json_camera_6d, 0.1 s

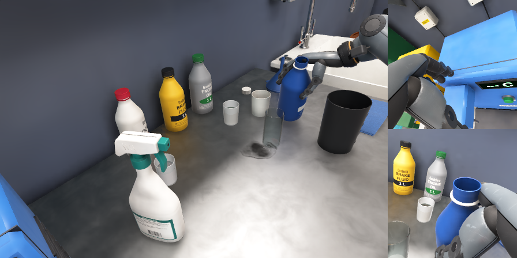R 288 -120 692, -39 77 51, -57 -64 52, 64, tips 18 11 124, 27 90 127, 6 93 125, -17 92 121. L -190 145 96, 9 80 59, 97 6 -23, 96, tips 17 13 122, 29 -106 123, 6 -107 125, -18 -107 121. Camera 492, -9 -80 -60
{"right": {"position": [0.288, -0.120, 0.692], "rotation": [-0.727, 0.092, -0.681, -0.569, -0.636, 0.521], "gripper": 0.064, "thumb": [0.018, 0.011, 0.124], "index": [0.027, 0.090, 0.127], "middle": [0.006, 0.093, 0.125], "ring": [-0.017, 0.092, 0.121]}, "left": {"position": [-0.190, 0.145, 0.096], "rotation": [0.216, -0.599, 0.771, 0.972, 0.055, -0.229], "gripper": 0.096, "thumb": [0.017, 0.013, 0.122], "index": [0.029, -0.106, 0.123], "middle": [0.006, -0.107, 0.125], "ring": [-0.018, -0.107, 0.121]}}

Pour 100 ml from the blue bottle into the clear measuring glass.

{"right": {"position": [0.285, -0.148, 0.657], "rotation": [-0.727, 0.097, -0.680, -0.569, -0.638, 0.518], "gripper": 0.049, "thumb": [0.019, 0.043, 0.118], "index": [0.027, 0.081, 0.128], "middle": [0.006, 0.078, 0.124], "ring": [-0.017, 0.088, 0.121]}, "left": {"position": [-0.190, 0.146, 0.095], "rotation": [0.215, -0.600, 0.771, 0.972, 0.055, -0.228], "gripper": 0.096, "thumb": [0.017, 0.013, 0.122], "index": [0.029, -0.106, 0.123], "middle": [0.006, -0.107, 0.125], "ring": [-0.018, -0.107, 0.121]}}
